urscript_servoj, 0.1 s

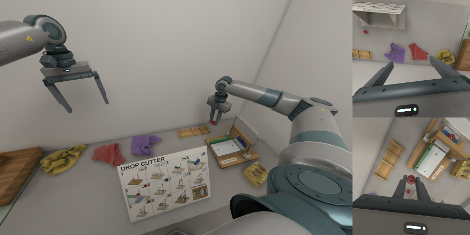R joints 64 75 -63 104 84 -93 -73, 520 -518 1055, 0 0 -100, -98 -19 0, 30. L joints 106 20 -87 74 -77 102 -124, 682 99 1285, 0 0 -100, 0 100 0, 128. Torso joints 836. Base. Camera 132 -42 1571, 68 -35 -65, -46 -89 0
servoj([1.1114, 1.3026, -1.0992, 1.8177, 1.4650, -1.6248, -1.2820]) # right
rq_move(194) # right
servoj([1.8557, 0.3480, -1.5241, 1.2952, -1.3500, 1.7788, -2.1645]) # left
rq_move(0) # left
set_torso([0.836])
set_base([0.000, 0.000, 0.0000])

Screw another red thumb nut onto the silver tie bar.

servoj([1.1311, 1.3769, -1.0737, 1.7116, 1.4954, -1.6411, -1.6819]) # right
rq_move(222) # right
set_base([0.000, 0.000, -0.0002])
